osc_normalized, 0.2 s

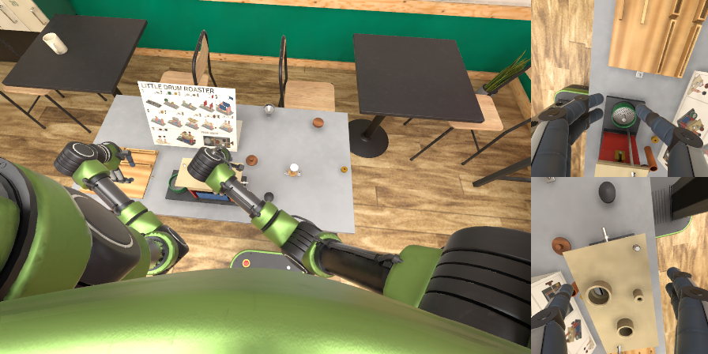R 422 195 191, 0 3 -100, -99 13 0, 126, tips 0 -74 146, 12 73 147, -12 72 148. L 400 553 197, 0 0 -100, 100 7 0, 44, tips 0 31 145, 12 -30 147, -12 -30 147. Base. Camera 92 10 957, 40 4 -91, 10 -100 0

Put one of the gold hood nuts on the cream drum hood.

[-0.058, -0.284, -0.014, -0.006, -0.005, -0.130, -1.00, 0.000, 0.000, 0.000, 0.000, 0.003, -0.006, 0.000, 0.008, -0.005, 0.262, -0.097, -0.094, 0.012, 0.001, -0.087, 0.31, 0.000, 0.000, 0.000, 0.000, 0.000, 0.000, 0.000, 0.000, 0.000, 0.000, 0.000, 0.000]
